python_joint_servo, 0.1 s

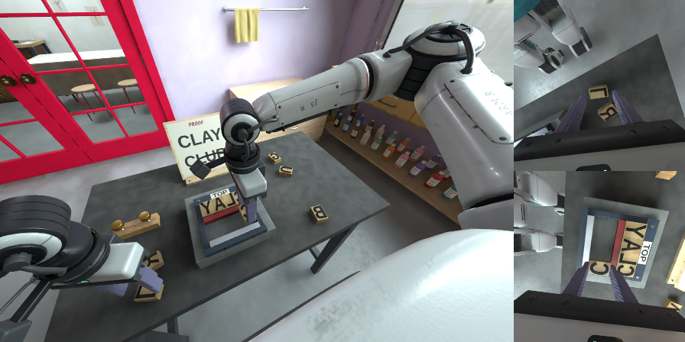R joints 109 33 -110 115 -79 75 -13, 391 -120 98, 0 -1 -100, 100 -1 0, 49. L joints 70 45 -75 130 -101 99 -118, 333 157 59, 1 0 -100, 34 94 1, 63. Torso joints 364. Base. Camera 144 -35 496, 65 -30 -70, -42 -91 0
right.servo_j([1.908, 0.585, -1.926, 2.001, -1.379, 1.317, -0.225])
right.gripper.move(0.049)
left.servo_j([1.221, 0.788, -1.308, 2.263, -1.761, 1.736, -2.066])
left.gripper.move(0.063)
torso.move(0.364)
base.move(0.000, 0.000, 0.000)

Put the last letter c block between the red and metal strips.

right.servo_j([1.886, 0.585, -1.941, 2.005, -1.408, 1.297, -0.216])
right.gripper.move(0.039)
left.servo_j([1.193, 0.788, -1.331, 2.257, -1.803, 1.713, -2.072])
